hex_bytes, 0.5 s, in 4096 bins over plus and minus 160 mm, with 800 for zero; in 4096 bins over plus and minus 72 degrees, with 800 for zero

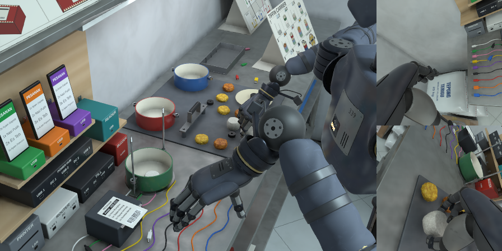R 227 919 1328, -19 97 18, -67 0 -74, 28, tips 15 16 124, 15 76 126, 6 44 70, -10 40 62, -21 40 56. L 49 599 598, 0 100 0, 100 0 9, 96, tips 15 12 123, 21 -106 124, 4 -106 125, -13 -107 122, -28 -104 102. Base. Camera 973, 1 56 83, 100 -2 0

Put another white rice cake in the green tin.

7B97FD703800800800DD980180E8047FE7F37F78008007F4800800800800800800800800800800800800000800800800800800800800800800800800800800800800800800800
